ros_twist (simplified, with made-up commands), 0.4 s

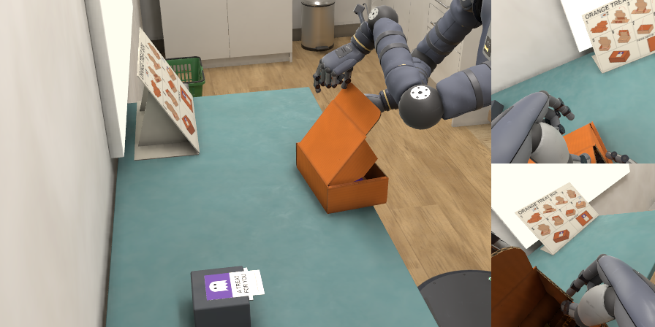R 486 -118 123, 75 46 -47, 52 -85 0, 1, tips 16 34 125, 16 56 126, 6 45 63, -10 42 56, -22 42 51. L 512 -88 247, 4 -25 -97, -99 -17 0, 37, tips 15 -11 124, 15 -83 126, 7 -43 74, -10 -40 66, -22 -39 59. Base. Camera 842 1507 952, -5 -87 -50, -100 8 -4

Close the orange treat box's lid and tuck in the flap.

right_twist: {linear: {x: -0.044, y: -0.054, z: 0.048}, angular: {x: 0.09, y: -0.06, z: 0.26}}
right_gripper: {position: 0.029}
right_thumb: {thumb_x: -0.002, thumb_y: -0.032, thumb_z: 0.000}
right_index: {index_x: -0.001, index_y: 0.034, index_z: -0.002}
right_middle: {middle_x: 0.000, middle_y: -0.003, middle_z: 0.021}
right_ring: {ring_x: 0.000, ring_y: -0.004, ring_z: 0.019}
right_little: {little_x: 0.001, little_y: -0.002, little_z: 0.014}
left_twist: {linear: {x: 0.000, y: 0.000, z: 0.000}, angular: {x: 0.00, y: 0.00, z: 0.00}}
left_gripper: {position: 0.037}
left_thumb: {thumb_x: 0.000, thumb_y: 0.000, thumb_z: 0.000}
left_index: {index_x: 0.000, index_y: 0.000, index_z: 0.000}
left_middle: {middle_x: 0.000, middle_y: 0.000, middle_z: 0.000}
left_ring: {ring_x: 0.000, ring_y: 0.000, ring_z: 0.000}
left_little: {little_x: 0.000, little_y: 0.000, little_z: 0.000}
cmd_vel: {linear: {x: 0.000, y: 0.000}, angular: {z: 0.000}}
